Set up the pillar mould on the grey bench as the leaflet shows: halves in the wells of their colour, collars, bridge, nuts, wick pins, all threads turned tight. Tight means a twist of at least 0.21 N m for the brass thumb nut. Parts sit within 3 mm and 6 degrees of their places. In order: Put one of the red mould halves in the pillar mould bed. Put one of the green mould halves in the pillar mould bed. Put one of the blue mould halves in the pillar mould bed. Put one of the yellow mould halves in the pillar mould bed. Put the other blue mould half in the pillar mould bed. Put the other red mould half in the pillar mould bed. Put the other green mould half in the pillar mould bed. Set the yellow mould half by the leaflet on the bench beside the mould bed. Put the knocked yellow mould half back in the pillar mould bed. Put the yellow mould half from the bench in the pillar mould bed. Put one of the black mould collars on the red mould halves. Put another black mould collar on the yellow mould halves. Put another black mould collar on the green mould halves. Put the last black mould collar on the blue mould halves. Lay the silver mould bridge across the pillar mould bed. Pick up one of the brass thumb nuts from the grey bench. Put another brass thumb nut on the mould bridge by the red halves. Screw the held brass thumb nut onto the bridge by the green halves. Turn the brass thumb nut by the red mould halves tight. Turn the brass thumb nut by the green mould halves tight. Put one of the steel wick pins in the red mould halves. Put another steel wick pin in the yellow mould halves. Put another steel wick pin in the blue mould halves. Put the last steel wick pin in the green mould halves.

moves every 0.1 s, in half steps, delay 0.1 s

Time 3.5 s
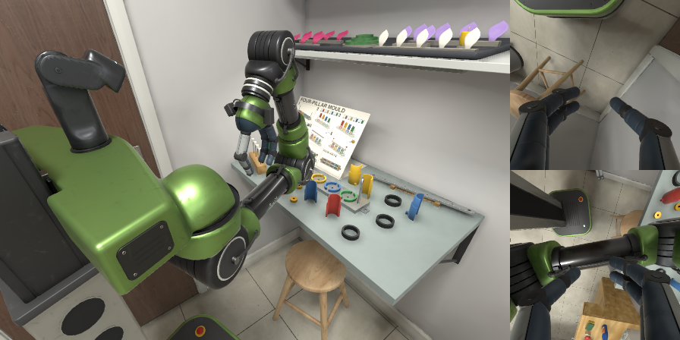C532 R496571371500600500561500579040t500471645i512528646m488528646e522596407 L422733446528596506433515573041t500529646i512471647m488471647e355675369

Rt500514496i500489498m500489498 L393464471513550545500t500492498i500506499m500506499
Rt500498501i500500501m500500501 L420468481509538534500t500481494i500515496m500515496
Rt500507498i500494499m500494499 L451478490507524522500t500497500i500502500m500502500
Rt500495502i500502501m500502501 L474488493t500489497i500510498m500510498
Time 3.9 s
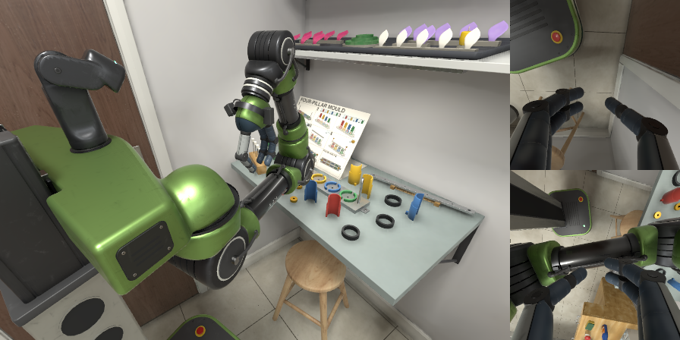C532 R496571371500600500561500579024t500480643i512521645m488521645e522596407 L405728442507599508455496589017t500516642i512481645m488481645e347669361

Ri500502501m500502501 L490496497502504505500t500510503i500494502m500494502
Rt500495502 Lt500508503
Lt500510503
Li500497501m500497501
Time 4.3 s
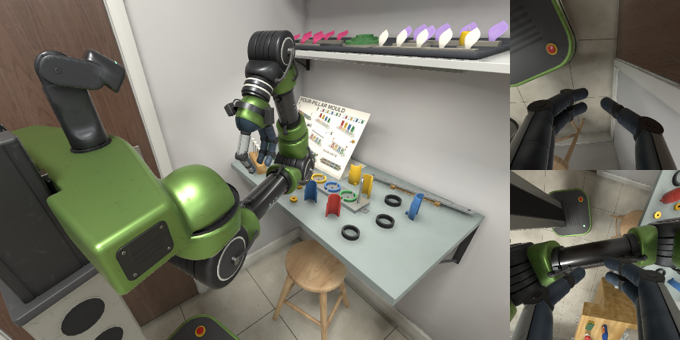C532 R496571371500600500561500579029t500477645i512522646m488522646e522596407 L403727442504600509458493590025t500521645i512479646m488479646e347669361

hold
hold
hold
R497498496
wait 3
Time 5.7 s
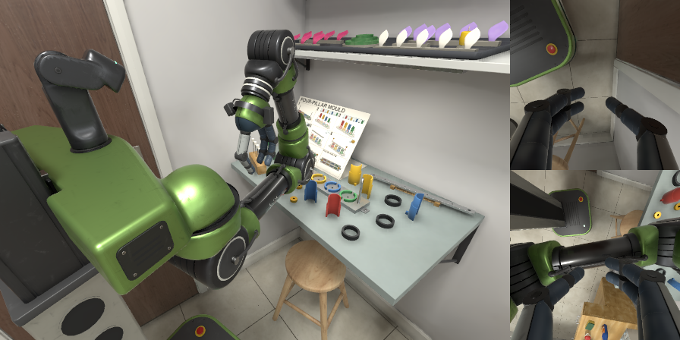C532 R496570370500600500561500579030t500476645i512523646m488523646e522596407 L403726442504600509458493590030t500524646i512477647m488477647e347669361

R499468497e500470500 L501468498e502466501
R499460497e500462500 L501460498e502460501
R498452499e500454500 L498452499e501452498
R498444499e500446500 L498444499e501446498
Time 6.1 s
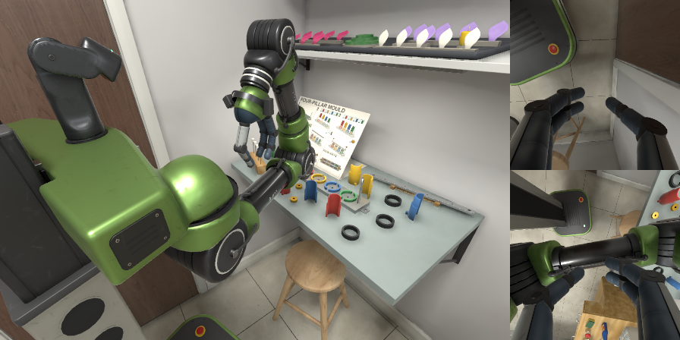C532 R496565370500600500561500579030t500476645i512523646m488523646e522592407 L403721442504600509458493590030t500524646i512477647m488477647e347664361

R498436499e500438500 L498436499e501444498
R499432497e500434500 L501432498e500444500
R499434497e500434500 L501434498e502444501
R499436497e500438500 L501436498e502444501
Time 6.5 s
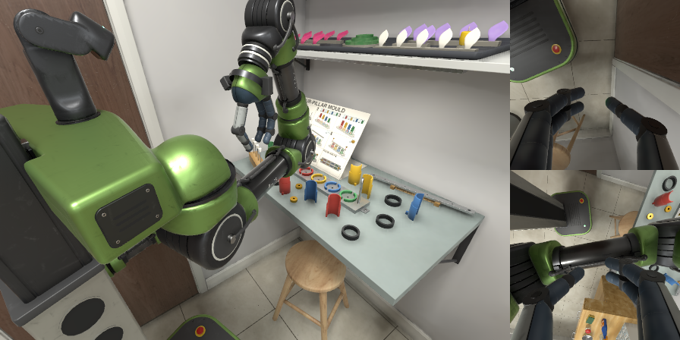C532 R496555370500600500561500579030t500476645i512523646m488523646e522582407 L403711442504600509458493590030t500524646i512477647m488477647e347656361

R499440497e500442500 L500440500e503444499
R499442497e500444500 L498442499e503444499
R499444497e500444500 L498442499e503444499
R499446497e500446500 L499444497e500444500
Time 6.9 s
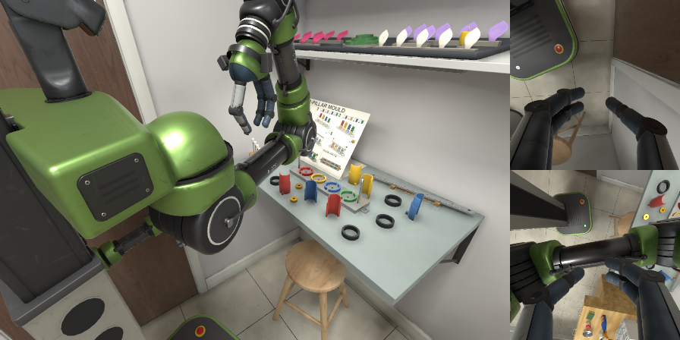C532 R496545370500600500561500579030t500476645i512523646m488523646e522572407 L403702442504600509458493590030t500524646i512477647m488477647e347647361

R499444497e500446500 L501444498e500444500
R499442497e500442500 L501442498e502444501
R498442499e500444500 L500442500e503444499
R498444499e500446500 L498444499e503444499
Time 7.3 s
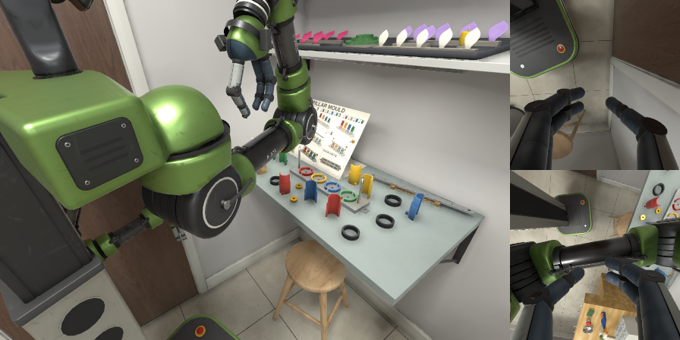C532 R496536370500600500561500579030t500476645i512523646m488523646e522563407 L403693442504600509458493590030t500524646i512477647m488477647e347638361

R499446497e500448500 L498446499e503444499
R499442497e500444500 L499442497e501444498
R499442497e500444500 L499442497e500444500
R497442496e500444500 L501442498e502444501
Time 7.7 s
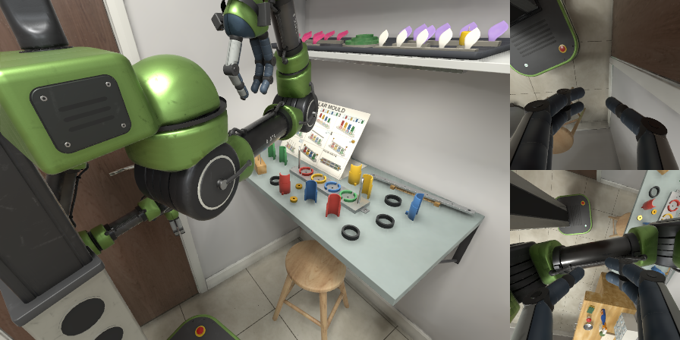C532 R496528370500600500561500579030t500476645i512523646m488523646e522554407 L403684442504600509458493590030t500524646i512477647m488477647e347629361

R497442496e500442500 L500442500e502444501
R499442497e500444500 L500442500e503444499
R499444497e500444500 L498442499e503444499
R499444497e500446500 L499444497e501444498
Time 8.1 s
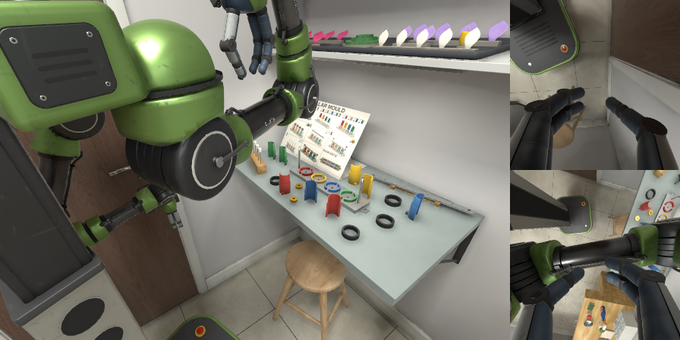C532 R496518370500600500561500579030t500476645i512523646m488523646e522545407 L403675442504600509458493590030t500524646i512477647m488477647e347620361

R499446497e500446500 L499446497e500444500
R499442497e500444500 L499442497e500444500
R499444497e500444500 L498444499e502444501
R499442497e500442500 L498440499e503444499
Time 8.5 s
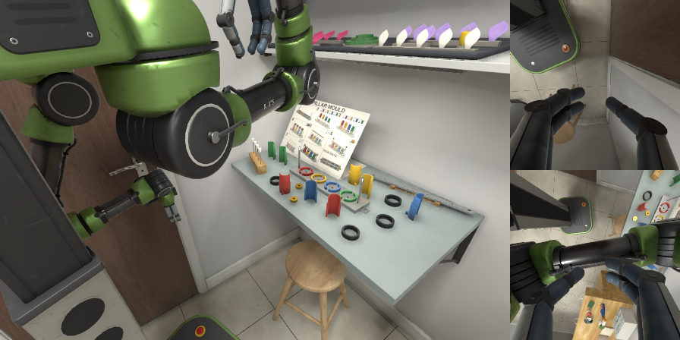C532 R496508370500600500561500579030t500476645i512523646m488523646e522534407 L403665442504600509458493590030t500524646i512477647m488477647e347608361

R499444497e500446500 L498444499e503444499
R498442499e500444500 L501442498e502444501
R496442498e499444502 L501442498e502444501
R497442496e499444502 L501442498e502444501
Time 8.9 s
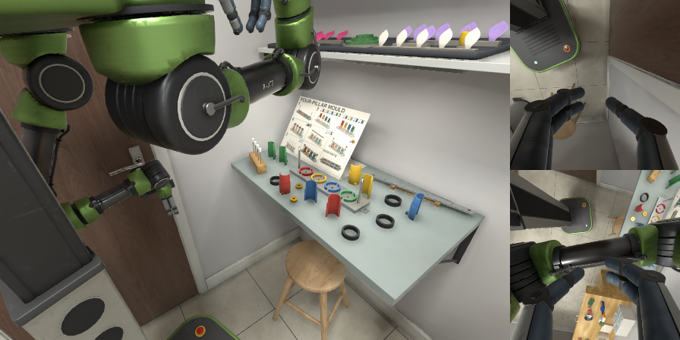C532 R496499371500600500561500579030t500476645i512523646m488523646e522525407 L403656442504600509458493590030t500524646i512477647m488477647e347599361

R497444496e500444500 L499444497e502444501
R499444497e500446500 L499444497e503444499
R499444497e500446500 L499444497e503444499
R499444497e500446500 L498444499e503444499
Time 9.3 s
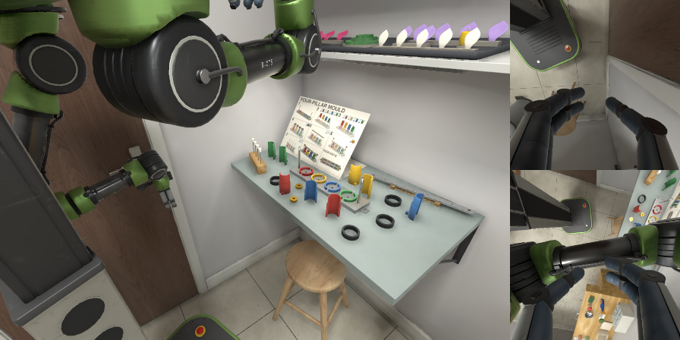C532 R496490370500600500561500579030t500476645i512523646m488523646e522516407 L403647442504600509458493590030t500524646i512477647m488477647e347590361

R499442497e500444500 L498442499e503444499
R499442497e500444500 L498442499e503444499
R499442497e500444500 L499442497e502444501
R499444497e500444500 L499442497e502444501
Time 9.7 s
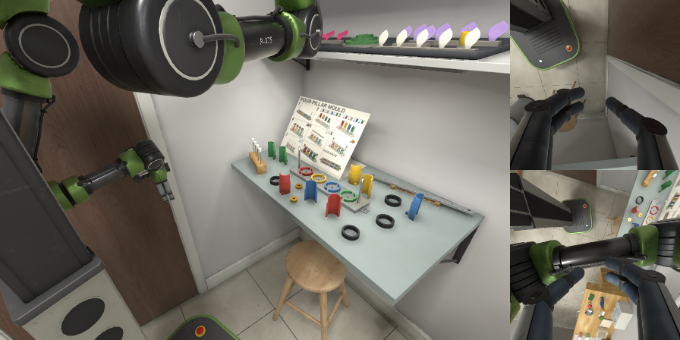C532 R496483370500600500561500579030t500476645i512523646m488523646e522509407 L403639442504600509458493590030t500524646i512477647m488477647e347584361

R497446496e500448500 L499446497e502444501
R497452496e500454500 L501452498e502444501
R497460496e500460500 L501460498e502450501
R499468497e500470500 L501468498e502460501
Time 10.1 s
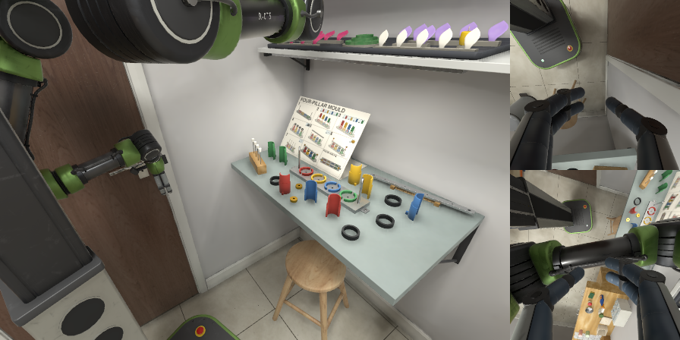C532 R496474370500600500561500579030t500476645i512523646m488523646e522501407 L403631442504600509458493590030t500524646i512477647m488477647e347574361

R499478497 L498476499e503474499
R499486497
hold
L499496497
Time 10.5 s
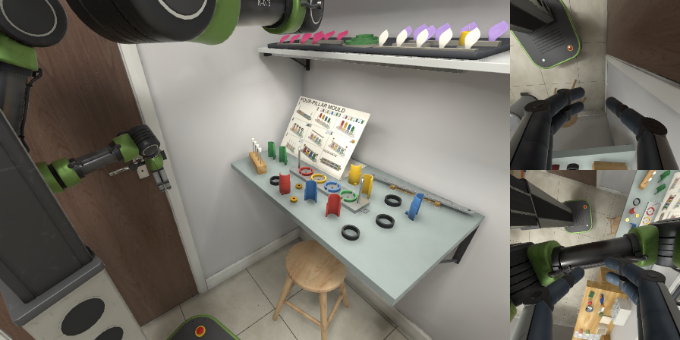C532 R496471370500600500561500579030t500476645i512523646m488523646e522497407 L403627442504600509458493590030t500524646i512477647m488477647e347569361

hold
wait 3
R497500496499500502500
R497502496496500503500
R497504494493500505500
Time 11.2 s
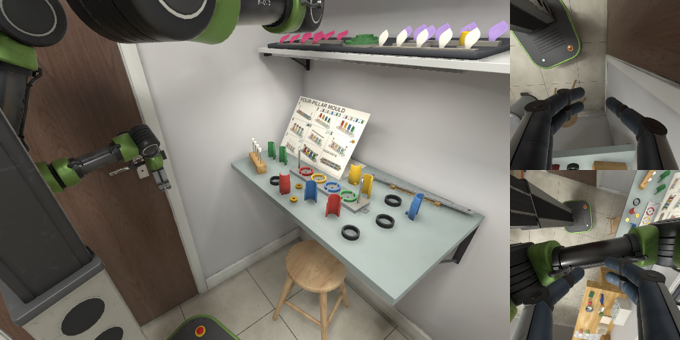C532 R496471370500600500561501579030t500476645i512523646m488523646e522496407 L403627442504600509458493590030t500524646i512477647m488477647e347569361

R497508494489498508500
R496510491484498510500
R494512490481498510500
R495514488479498514500
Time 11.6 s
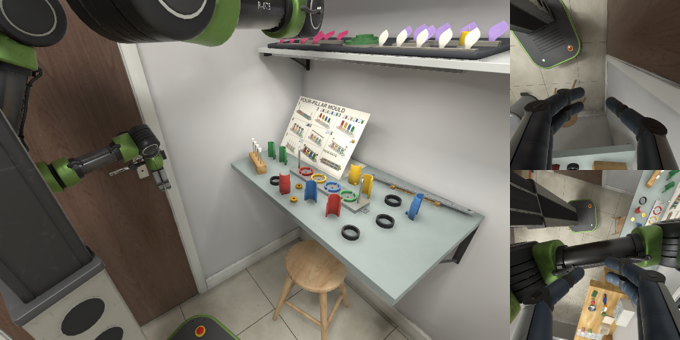C532 R495472369495600493560509579030t500476645i512523646m488523646e521502407 L403627442504600509458493590030t500524646i512477647m488477647e347569361

R493516487476496517500
R492516485472496519500
R492516485468496522500
R492516485466496523500
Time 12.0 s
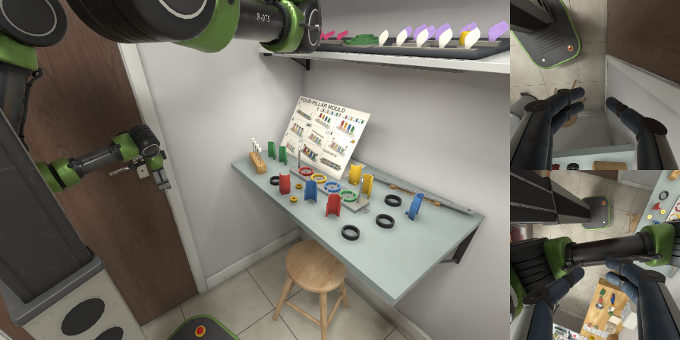C532 R495474368488597481558522578030t500476645i512523647m488523647e521508406 L403627442504600509458493590030t500524646i512477647m488477647e347569361

R493516483462496525500
R493514483458496528500
R493512483456494529500
R495510484452494531500
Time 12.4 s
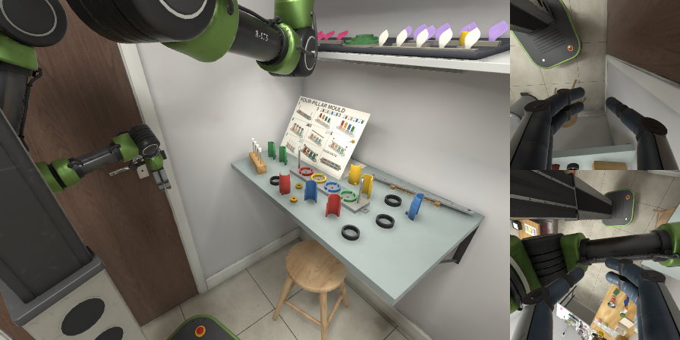C532 R493477365476589462552545573030t500476645i512523647m488523647e519521403 L403627442504600509458493590030t500524646i512477647m488477647e347569361

R497508485449494532500
R498506487446494535500
R500504491445494537500
R504502493442494537500
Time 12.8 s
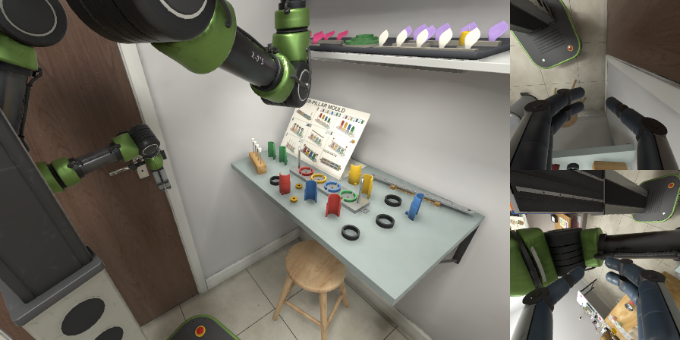C532 R492478362462567436537575555030t500476645i512523647m488523647e513541395 L403627442504600509458493590030t500524646i512477647m488477647e347569361

R508500497441494539500
R512500504438494540500
R515500510436494541500
R518504516433494542500
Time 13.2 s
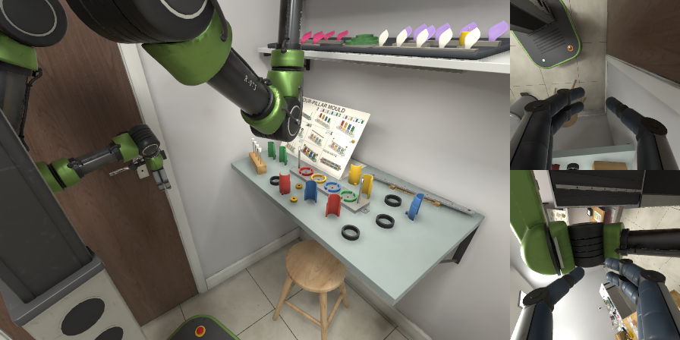C532 R493477362454538420520593532030t500476645i512523647m488523647e507554387 L403627442504600509458493590030t500524646i512477647m488477647e347569361

R524506524432494544500
R528512528431494545500
R532518535429494546500
R535526541428494548500
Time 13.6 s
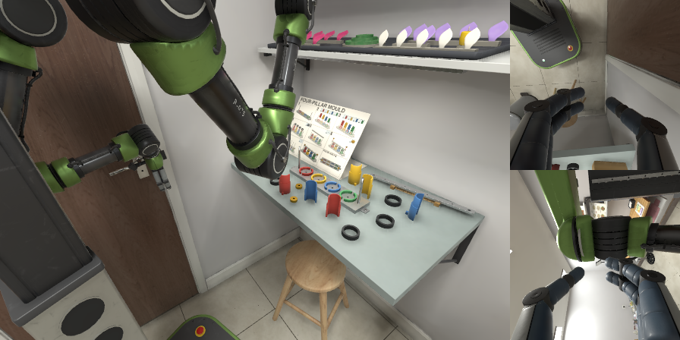C532 R497477365453494412496600496030t500476645i512523647m488523647e497569372 L403627442504600509458493590030t500524646i512477647m488477647e347569361

R539534547426494547500
R538546552426492547500
R539558554426492547500
R539572554425492549500
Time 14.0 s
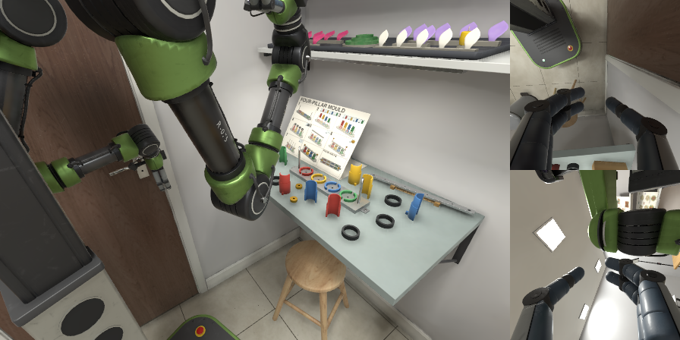C532 R503481373463449422472586456030t500476645i512523647m488523647e485580352 L403627442504600509458493590030t500524646i512477647m488477647e347569361

R539586554423494548500
R536600553423494548500
R531612548423492548500
R527626543425492549500
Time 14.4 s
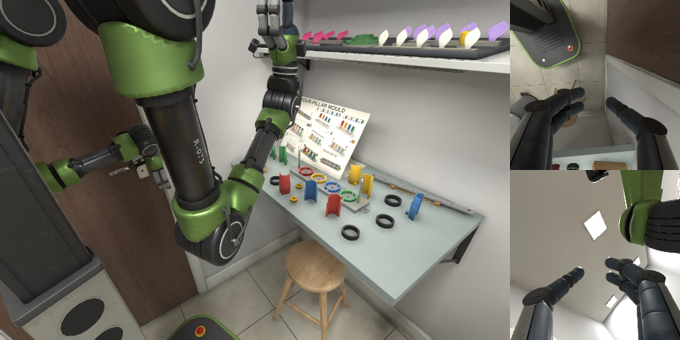C532 R510493383485414451456550426030t500476645i512523647m488523647e471584329 L403627442504600509458493590030t500524646i512477647m488477647e347569361

R521638538423494548500
R510650537418498545500
R497664541405504539500
R480680555389510528500
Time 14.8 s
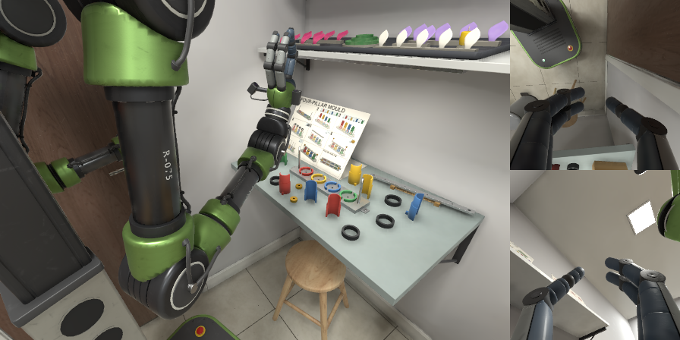C532 R515517392513401498451495413030t500476645i512523647m488523647e455579301 L403627442504600509458493590030t500524646i512477647m488477647e347569361

R464688569374514509500
R452690574367514487500
R448688570367510469500
R452688558370506459500
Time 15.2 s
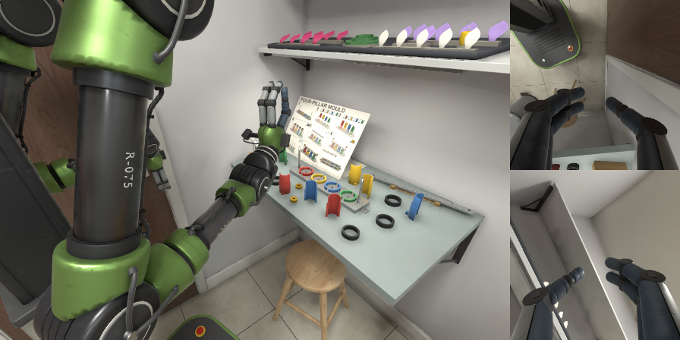C532 R509547404519421559446441439030t500476645i512523647m488523647e446570286 L403627441504600509458493590030t500524646i512477647m488477647e347569361

R457688539374502452500
R465686515377496451500
R472682488381492451500
R481674463384488455500
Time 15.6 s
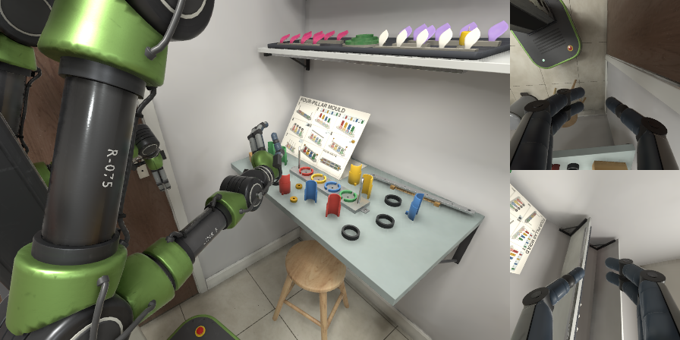C532 R503578412507474596428432487030t500476645i512523647m488523647e443567281 L403627442504600509458493590030t500524646i512477647m488477647e347569361

R488664442389486458500
R495650423393484462500
R502634411399484465500
R509614401401484469500
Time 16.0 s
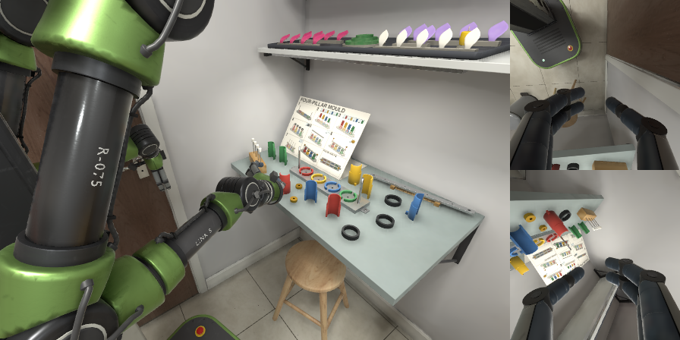C532 R500605402500533594414452517030t500476645i512523647m488523647e441565280 L403627441504600509458493590030t500524646i512477647m488477647e347569361

R513596396407484472500
R520576397414484475500
R523560399419484478500
R525544405426484482500
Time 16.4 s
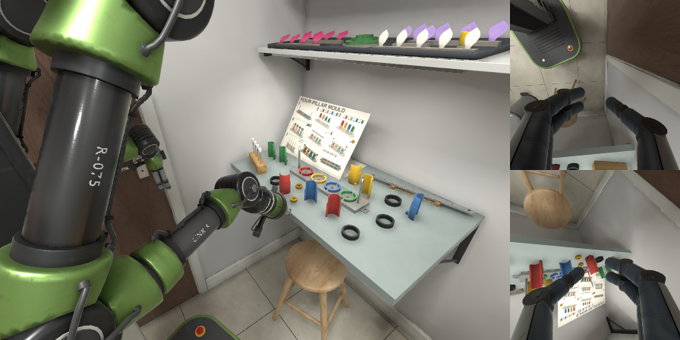C532 R502621388501571570407475526030t500476645i512523647m488523647e442565279 L403627441504600509458493590030t500524646i512477647m488477647e347569361

R526530412431486484500
R523518422439488486500
R523508431446490487500
R518502439453492491500
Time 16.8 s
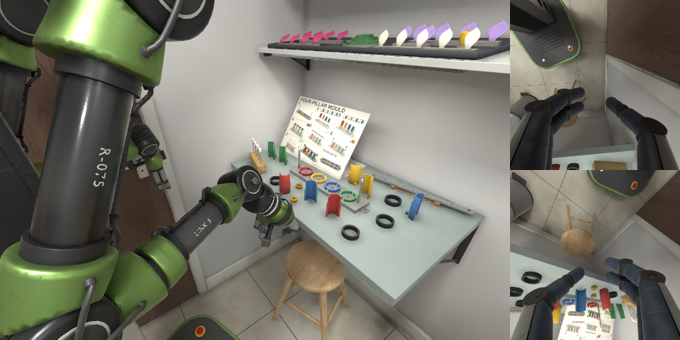C532 R506627372504592538403494524030t500476645i512523647m488523647e442566281 L403627441504600509458493590030t500524646i512477647m488477647e347569361

R516498448461494493500
R513496457466494496500
R511496465472496497500
R508496475479498498500
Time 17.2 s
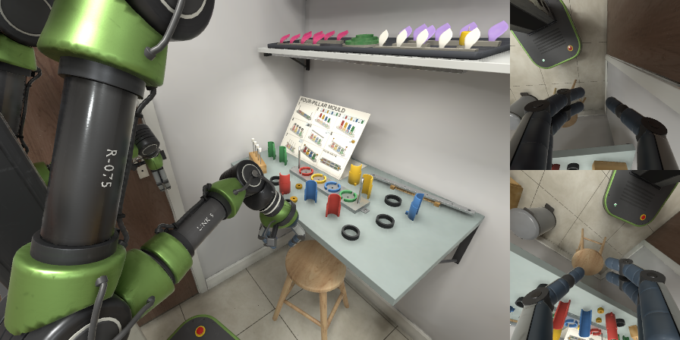C532 R508627362507598516402504520030t500476645i512523647m488523647e444568283 L403627441504600509458493590030t500524646i512477647m488477647e347569361

R505498482
R503498490492500498500
hold
hold
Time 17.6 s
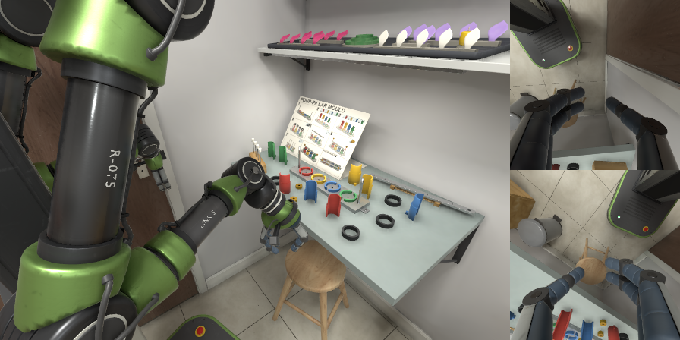C532 R509627359508599507402506519030t500476645i512523647m488523647e445569284 L403627441504600509458493590030t500524646i512477647m488477647e347569361

hold
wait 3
R501502503
hold
hold
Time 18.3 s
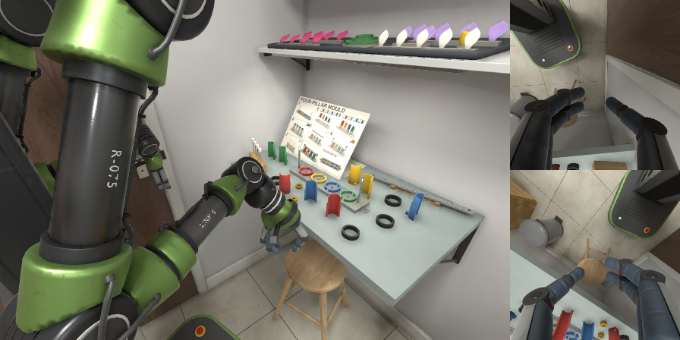C532 R510627359508599506402507519030t500476645i512523647m488523647e445569284 L403627441504600509458493590030t500524646i512477647m488477647e347569361

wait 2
R500492500e497492501 L500494500e501492498
R500478500e497478501 L500478500e501478498
R500458500e497462501 L500460500e501462498
R500444500e497450501 L500444500e501450498
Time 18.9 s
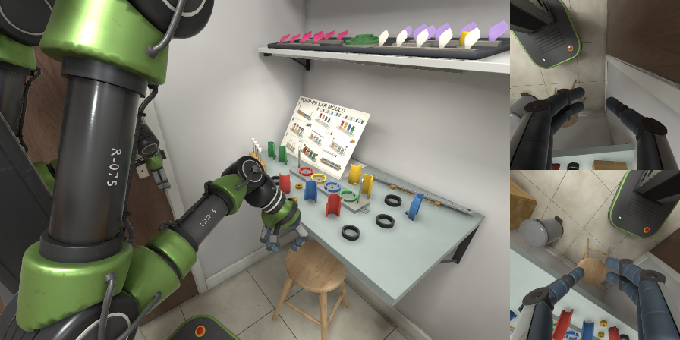C532 R510626359508599506402507519030t500476645i512523647m488523647e445568284 L403626441504600509458493590030t500524646i512477647m488477647e347568361

R500438500e497444501 L500438500e501444498
R500442500e499442502 L500442500e501442498
R500456500e499448502 L500456500e501448498
hold
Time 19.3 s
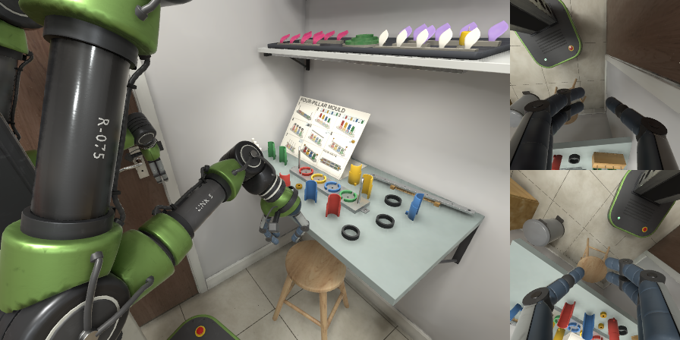C532 R510616359508599506402507519030t500476645i512523647m488523647e445557284 L403616441504600509458493590030t500524646i512477647m488477647e347558361

hold
hold
hold
hold
B505502493
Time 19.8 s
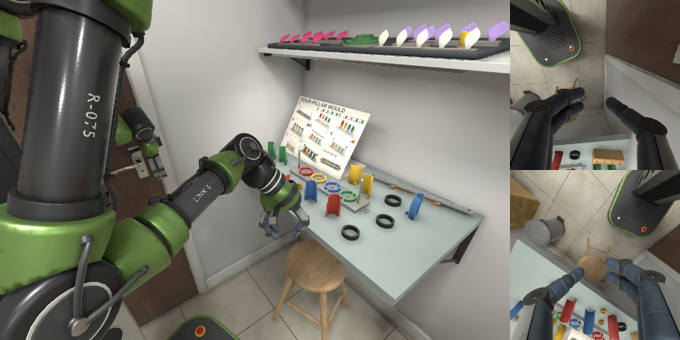C532 R510614359508599506402507519030t500476645i512523647m488523647e445556284 L403614441504600509458493590030t500524646i512477647m488477647e347556361

B516507479
B529512462
B540515448
B547517438
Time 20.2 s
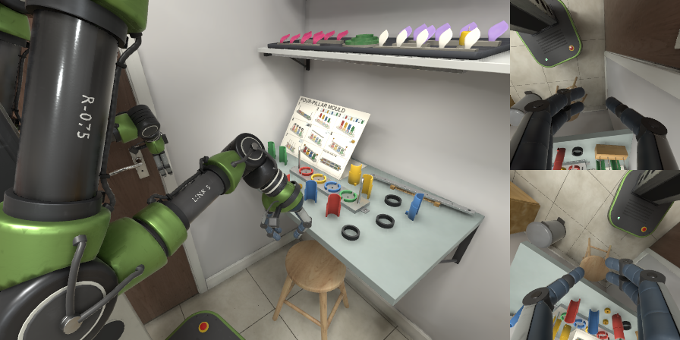C532 R512614358509599506404507527030t500476645i512523647m488523647e442556293 L413613449505599510465493593030t500524646i512477647m488477647e352556379

B550519434
B549518436
B543516443
B534513454
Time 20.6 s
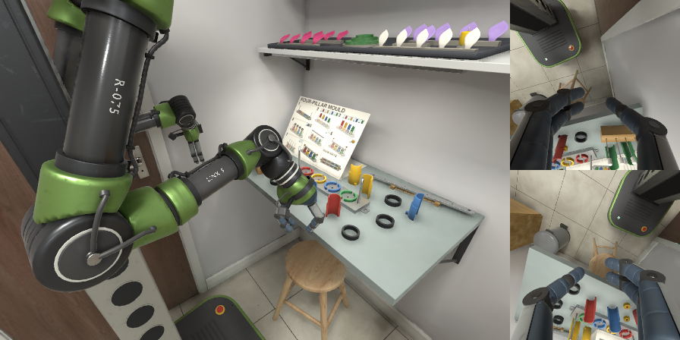C532 R522614363509600503411507544030t500476645i512523647m488523647e439555309 L441614472506600507484494598030t500524646i512477647m488477647e367556411

B522509469
hold
hold
hold
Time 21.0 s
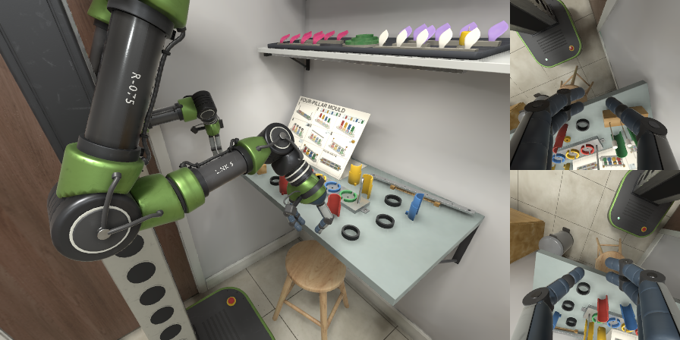C532 R525614363509600503414507551030t500476645i512523647m488523647e438555313 L453614477506600507491494599030t500524646i512477647m488477647e371555419

hold
hold
hold
hold
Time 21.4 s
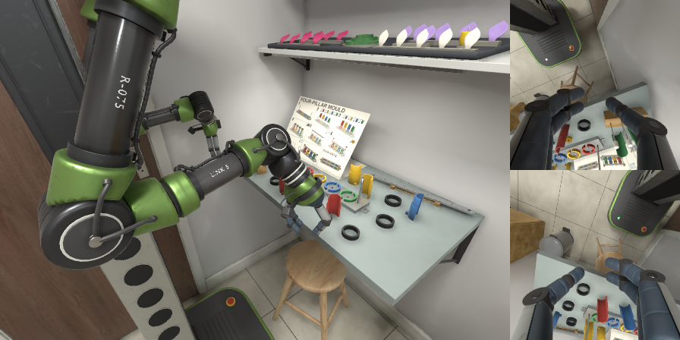C532 R524614361510599503414507551030t500476645i512523647m488523647e438556313 L452613475507599508491493599030t500524646i512477647m488477647e372556419

hold
hold
hold
L517502489494482495500t500496500i500504500m500504500
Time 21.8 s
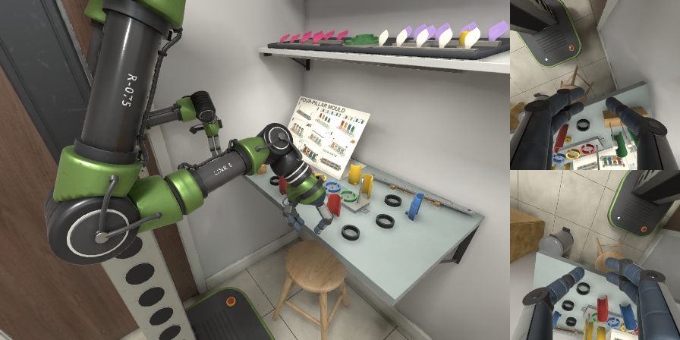C532 R525614362510599503414507551030t500476645i512523647m488523647e438556314 L452614476507600507491493599030t500524646i512477647m488477647e372556419

L541508483486464488500t500495500i500505500m500505500
L569514471476440481500t500495500i500505500m500505500
L590520461469420477500t500495500i500505500m500505500
L606522452464406474500t500496499i500503499m500503499
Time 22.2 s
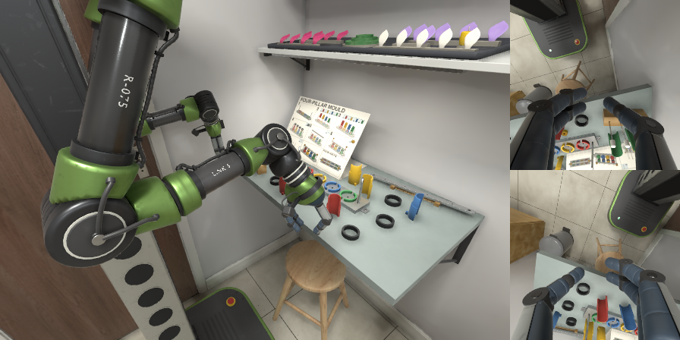C532 R524614362510599503414507551030t500476645i512523647m488523647e438555313 L459615473513599501470503595021t500519646i512482647m488482647e379561425

L615522447460396472500t500486495i500510497m500510497
L617522444458392472500t500495498i500503499m500503499
L618522442457392471500t500490496i500508498m500508498
L618522442457390471500t500506503i500497502m500497502
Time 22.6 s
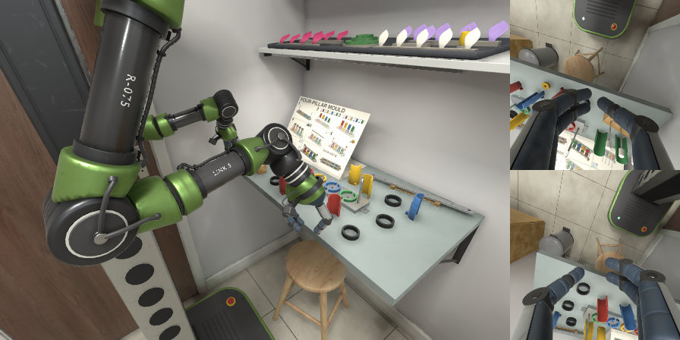C532 R524614362510599503414507551030t500476645i512523647m488523647e438555313 L478619464531595493427528562005t500510643i512488645m488488645e393567433

L618520442455390474500
L620518443453390482500
L621516441451390490500
L623512442449390503500
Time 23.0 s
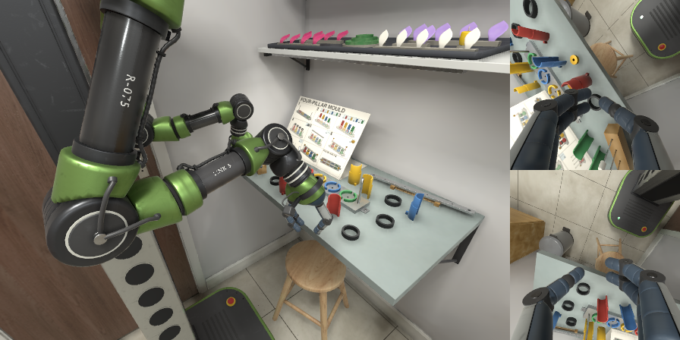C532 R524614362510599503414507551030t500476645i512523647m488523647e438555313 L495622456546589495412546510012t500515645i512486647m488486647e401569436

L623508442446392512500
L624504443443394522500
L625502441442396529500
L626500440445396532500
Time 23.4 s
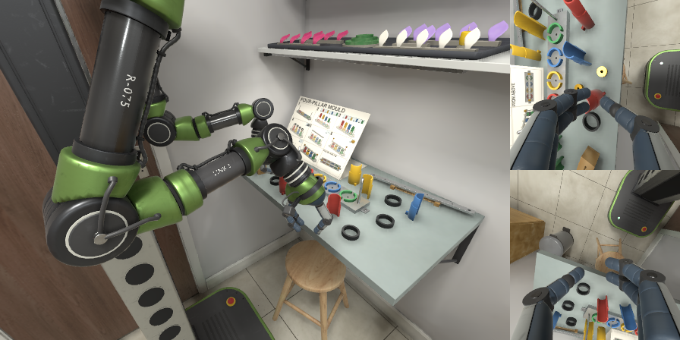C532 R524614362510599503414507551030t500476645i512523647m488523647e438555313 L515624447545590498424537447013t500516646i512485647m488485647e419571440

L627498433450392530500
L626500428461388527500
L622502422471386521500
L610506420486390513500
